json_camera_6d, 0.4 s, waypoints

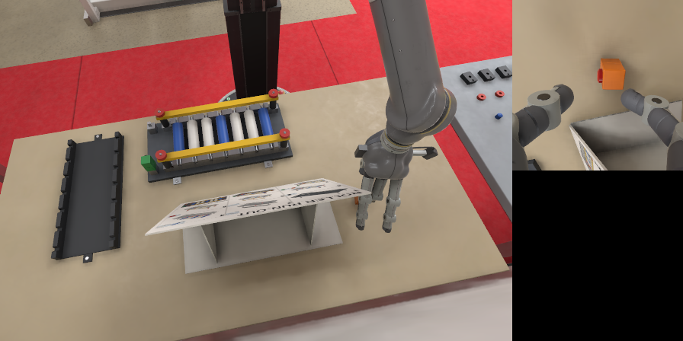R 287 28 709, 3 49 87, -8 87 -49, 47, tips 0 -36 175, 30 124 157, 0 34 178, -30 123 159. Base. Camera 1594, -3 -44 -90
{"arm": {"position": [0.287, 0.028, 0.709], "rotation": [0.996, 0.062, -0.063, -0.085, 0.870, -0.485], "gripper": 0.047, "thumb": [0.000, -0.036, 0.175], "index": [0.030, 0.124, 0.157], "middle": [0.000, 0.034, 0.178], "ring": [-0.030, 0.123, 0.159]}, "base": [0.000, 0.000, 0.000]}

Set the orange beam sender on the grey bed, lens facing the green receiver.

{"arm": {"position": [0.291, 0.045, 0.700], "rotation": [0.997, 0.054, -0.060, -0.077, 0.866, -0.493], "gripper": 0.047, "thumb": [0.000, -0.036, 0.175], "index": [0.030, 0.124, 0.157], "middle": [0.000, 0.034, 0.178], "ring": [-0.030, 0.125, 0.157]}, "base": [0.000, 0.000, 0.000]}
